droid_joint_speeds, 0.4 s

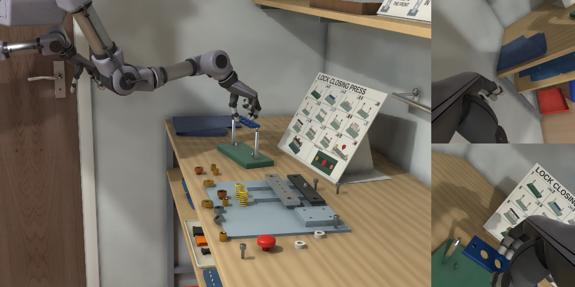R joints 24 -9 74 -19 -61 17, 627 -227 134, 3 -2 -100, 98 -21 3, 29, tips 15 25 124, 22 69 125, 5 69 125, -12 43 55, -28 40 51. L joints -34 33 137 11 -64 26, 320 340 175, 0 0 -100, -100 0 0, 96, tips 15 12 123, 26 -105 124, 5 -106 125, -16 -106 122, -40 -102 103. Torso joints 605. Base. Camera -569 -1768 589, 55 79 -27, 82 -57 1

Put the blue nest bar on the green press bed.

[0.02, 0.05, -0.61, -0.10, 0.56, 0.24, 0.85, 0.000, 0.000, 0.000, 0.000, 0.000, 0.000, 0.000, 0.000, 0.000, 0.000, 0.000, 0.000, 0.000, 0.000, 0.000, 0.00, 0.00, 0.00, 0.00, 0.00, 0.00, 0.00, 0.000, 0.000, 0.000, 0.000, 0.000, 0.000, 0.000, 0.000, 0.000, 0.000, 0.000, 0.000, 0.000, 0.000, 0.000, 0.000, 0.000, 0.000, 0.000]
